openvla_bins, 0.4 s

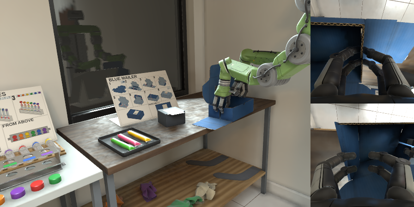R 510 -38 1428, -19 98 9, -71 -7 -70, 25, tips 18 -20 129, 18 21 130, -18 21 131, -18 -21 131. L 364 40 1298, -4 94 35, -72 21 -66, 0, tips 17 4 144, 18 -9 145, -18 -7 144, -18 7 144. Base. Camera 426, -7 -97 -24

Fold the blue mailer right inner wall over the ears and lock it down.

135 150 128 128 128 128 53 128 128 128 128 128 128 128 128 128 128 128 128 128 128 127 128 128 128 0 128 128 128 128 128 128 128 128 128 128 128 128 128 128 128
